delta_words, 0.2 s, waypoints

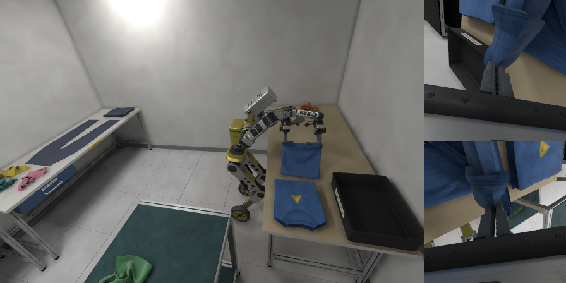R 447 881 1266, -12 85 -52, -20 -53 -83, 5. L 672 882 1209, -17 67 -72, 15 74 65, 4. Base. Camera 1913, -7 54 84, 99 13 0

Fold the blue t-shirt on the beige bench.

R left 6 near 7 cw 2 close 5 L left 8 near 12 cw 2 close 4 B500500511
